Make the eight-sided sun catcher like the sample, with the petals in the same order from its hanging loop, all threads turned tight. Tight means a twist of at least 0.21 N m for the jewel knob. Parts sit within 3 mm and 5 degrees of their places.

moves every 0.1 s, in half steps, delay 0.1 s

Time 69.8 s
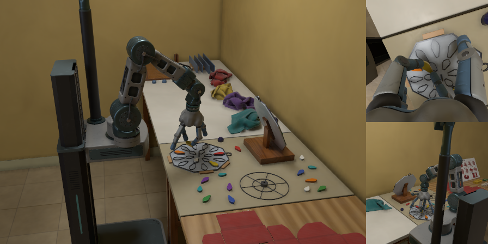C525 R505707647492599509568512428028t500477657i598500656m500524657r402500656e461595619

R490522510
R496506503
hold
R502500501502500501500
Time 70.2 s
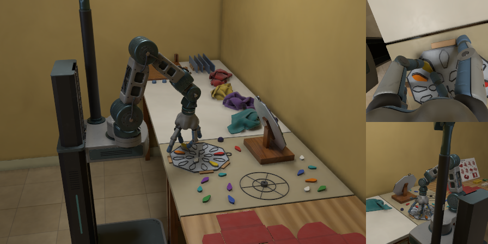C525 R503711649491599510570513430028t500477657i598500656m500524657r402500656e463596620

hold
hold
R500504500
R500508500
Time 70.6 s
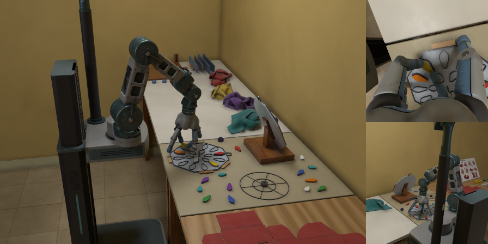C525 R503711649491599511570514430028t500477657i598500656m500524657r402500656e463596620

R501508498
R504506497496498498500
R502506496494498494500
R500504500490500490500
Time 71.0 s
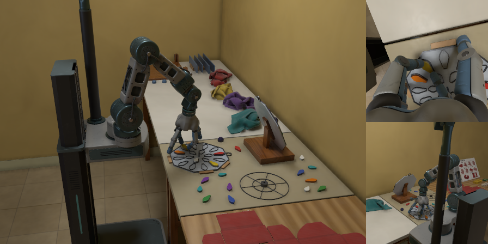C525 R503712649492599509570513430028t500477657i598500656m500524657r402500656e464596620

R496504503486500488500
R498504504486500488500
hold
R500500500497500496500
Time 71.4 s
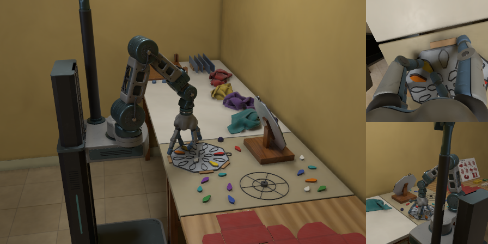C525 R503713649499600501571501429028t500477657i598500656m500524657r402500656e462595622

hold
hold
hold
R500500500t500503498i507500496m500494497r493500496
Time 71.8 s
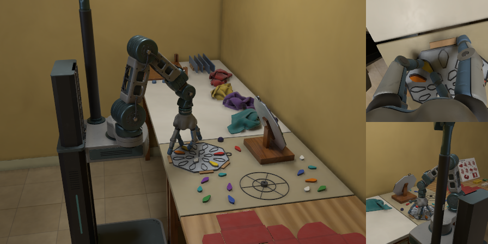C525 R503713649500600500571500429028t500477657i598500656m500524657r402500656e462595622

Rt500497499i515500491m500500499r482500489
Rt500494500i523500485m500505500r481500488
Rt500494501i520500486m500506501r484500489
Ri513500490r488500490
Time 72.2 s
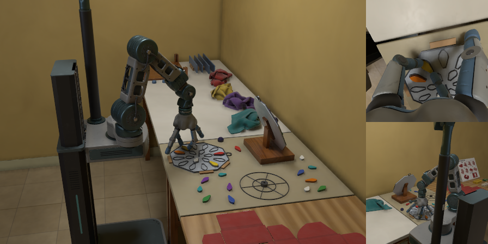C525 R503713649500600500571500429036t500472657i618500643m500527657r384500645e462595622

hold
Rm500501500
R500498500
R500492500
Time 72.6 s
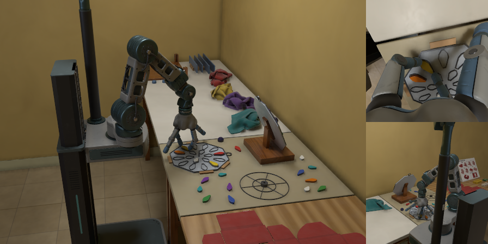C525 R503713649500600500571500429040t500471658i624500638m500529658r376500638e462595622

R503482499
R514466494497496501500
R533454486495488502500
R568462471492476502500
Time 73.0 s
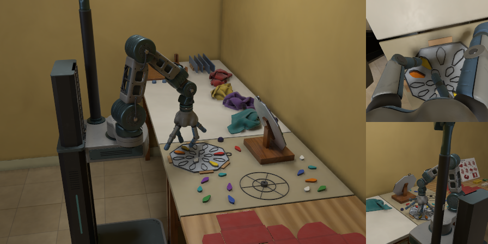C525 R508705647500600498575499434040t500471658i624500638m500529657r376500638e460594620

R601480456487464502500
R619494448485458503500
R621498447485456503500e584532520
R621500447484456505500
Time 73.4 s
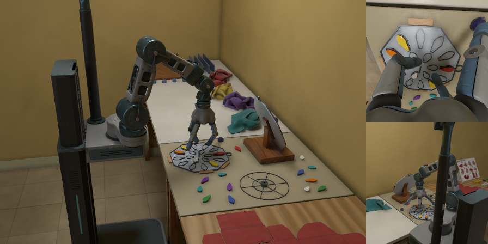C525 R532704636498599488591497459040t500471658i624500638m500530657r376500638e474598624

R620502446484456505500
R622504450483456507500
R618508454485458508500
R596518470488470505500
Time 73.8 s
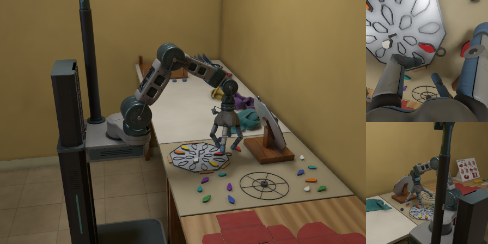C525 R553704627497598479599500486040t500471658i624500638m500530657r376500638e494606629

R570526488492482502500
R537518499494490499500
hold
R500500500
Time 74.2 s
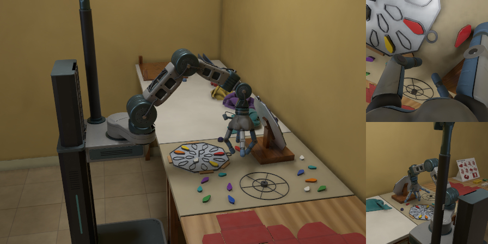C525 R563708625498597475600501495040t500471658i624500638m500530657r376500638e502611632

hold
hold
R500506479
R498512461
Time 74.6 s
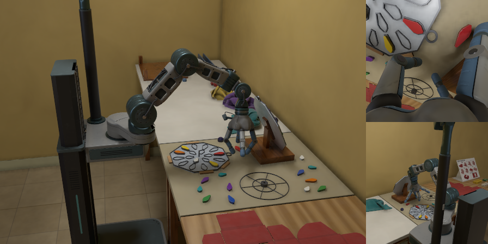C525 R563708623499597475600500495040t500471658i624500638m500530657r376500638e502611631

R498522462
R496528482
R492520511
R486508534i501500499
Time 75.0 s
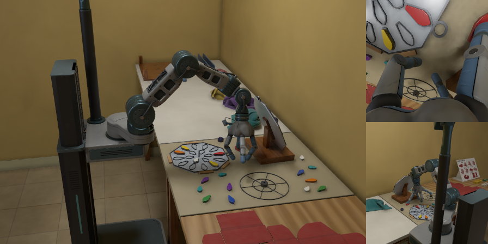C525 R562712620499597476600500494040t500471658i625500637m500530657r376500638e503612629

R481504560
R477504576
R477504572
R482502554e492502528
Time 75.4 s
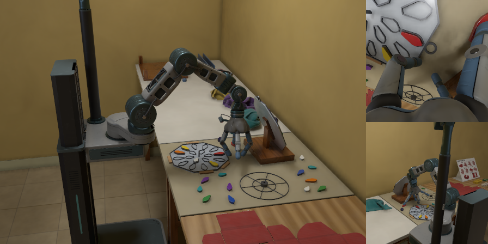C525 R557712634499597476600499494040t500471658i626500636m500530657r376500638e501610634

R490502531
Ri499500501
hold
hold
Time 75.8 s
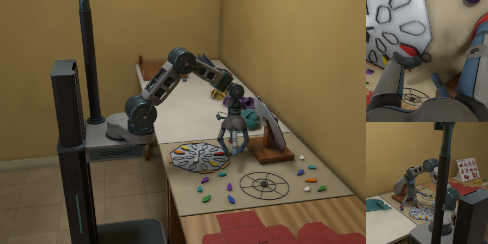C525 R557712636499597476600500494040t500471658i626500636m500530657r376500638e500610636

Ri498500502
hold
Rt500495500i497500502m500504500
R499496502
R499488502i495500504m500504500
R499478502
R501472503500502500500i498500502
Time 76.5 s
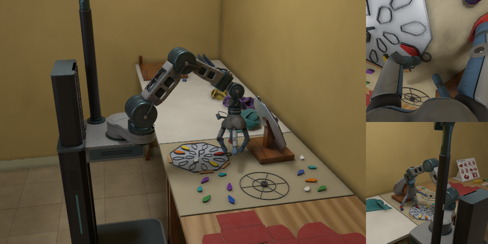C525 R557711636499597476600500494049t500466658i623500638m500533658r376500638e499610636

R501468519505518496500
R503468540507540490500i501500500
R503478570514566487500i502500499
R505490589519584485500
